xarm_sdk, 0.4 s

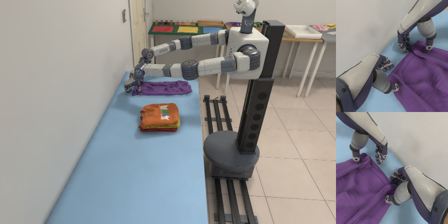R 748 -102 18, -9 14 -99, 94 33 -4, 50, tips 15 14 124, 21 79 125, 4 80 125, -13 81 122, -27 82 110. L 758 13 17, -11 -13 -99, -89 46 4, 51, tips 15 -14 124, 21 -80 125, 4 -79 125, -13 -80 122, -28 -82 109. Base. Camera 552 1505 816, -2 -84 -55, -100 1 1
right.set_servo_cartesian([747.9, -102.1, 18.0, -177.5, -9.2, 109.1])
right.set_gripper_position(446)
right.move_thumb(14.8, 14.0, 124.5)
right.move_index(21.5, 79.0, 125.3)
right.move_middle(3.9, 79.7, 125.3)
right.move_ring(-12.6, 80.6, 121.8)
right.move_little(-27.5, 81.9, 109.6)
left.set_servo_cartesian([758.5, 13.3, 17.4, 177.8, -9.4, -117.1])
left.set_gripper_position(451)
left.move_thumb(14.6, -13.6, 124.3)
left.move_index(21.3, -79.8, 125.3)
left.move_middle(4.2, -79.2, 124.8)
left.move_ring(-12.7, -80.0, 121.6)
left.move_little(-27.8, -82.2, 109.1)
base.move(0.0, 0.0, 0.0)

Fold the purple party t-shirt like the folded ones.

right.set_servo_cartesian([747.5, -102.5, 16.1, -177.1, -9.4, 109.1])
right.set_gripper_position(398)
right.move_thumb(15.3, 19.2, 124.0)
right.move_index(20.5, 76.0, 125.3)
right.move_middle(3.9, 78.0, 125.2)
right.move_ring(-12.6, 73.6, 121.8)
right.move_little(-27.5, 75.9, 109.6)
left.set_servo_cartesian([757.4, 13.4, 14.4, 177.5, -9.4, -117.1])
left.set_gripper_position(399)
left.move_thumb(15.2, -19.6, 124.3)
left.move_index(21.3, -76.8, 125.3)
left.move_middle(4.1, -79.5, 125.3)
left.move_ring(-12.7, -74.0, 121.6)
left.move_little(-27.8, -76.2, 109.1)
